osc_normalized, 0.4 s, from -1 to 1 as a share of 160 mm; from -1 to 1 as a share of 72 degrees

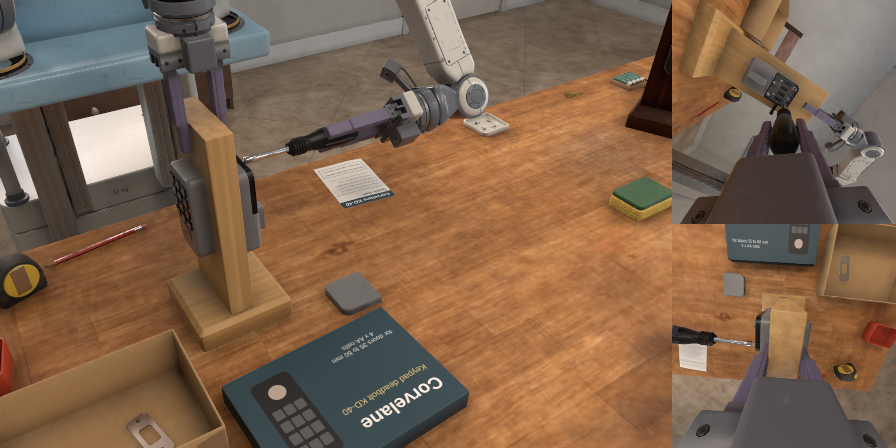R 708 10 285, 0 0 -100, 1 -100 0, 35. L 693 198 221, 0 -100 -1, 61 -1 79, 33. Camera 1365 -194 649, -69 41 -60, 52 86 -1

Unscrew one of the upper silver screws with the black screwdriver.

[0.000, 0.000, 0.000, 0.000, 0.000, 0.000, 0.37, -0.007, 0.007, -0.002, 0.002, 0.622, -0.002, 0.43]
